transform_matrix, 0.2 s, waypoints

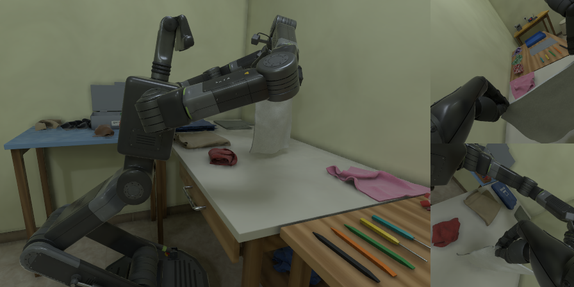R 442 30 1107, 14 5 -99, -35 94 0, 0, tips 16 40 126, 22 54 126, 6 52 127, -11 44 120, -27 49 109. L 632 135 1108, 15 -29 -94, -46 83 -33, 0, tips 14 -46 123, 22 -49 125, 4 -47 124, -13 -47 122, -28 -49 110. Base. Camera 105 -900 1139, 17 95 -26, 99 -17 4
right matrix: -0.927 -0.349 0.139 0.442 -0.345 0.937 0.052 0.030 -0.149 0.000 -0.989 1.107; gripper: 0.000; thumb: 0.016 0.040 0.126; index: 0.022 0.054 0.126; middle: 0.006 0.052 0.127; ring: -0.011 0.044 0.120; little: -0.027 0.049 0.109
left matrix: -0.877 -0.456 0.153 0.632 -0.481 0.826 -0.293 0.135 0.007 -0.331 -0.944 1.108; gripper: 0.000; thumb: 0.014 -0.046 0.123; index: 0.022 -0.049 0.125; middle: 0.004 -0.047 0.124; ring: -0.013 -0.047 0.122; little: -0.028 -0.049 0.110
base: 0.000 0.000 0.000

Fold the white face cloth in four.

right matrix: -0.943 -0.316 0.108 0.437 -0.314 0.949 0.034 0.036 -0.113 -0.002 -0.994 1.107; thumb: 0.020 0.077 0.107; index: 0.019 0.034 0.117; middle: 0.005 0.038 0.120; ring: -0.011 0.043 0.120
left matrix: -0.918 -0.375 0.131 0.637 -0.397 0.864 -0.310 0.123 0.003 -0.336 -0.942 1.108; thumb: 0.019 -0.073 0.108; index: 0.019 -0.031 0.117; middle: 0.005 -0.040 0.120; little: -0.027 -0.049 0.110
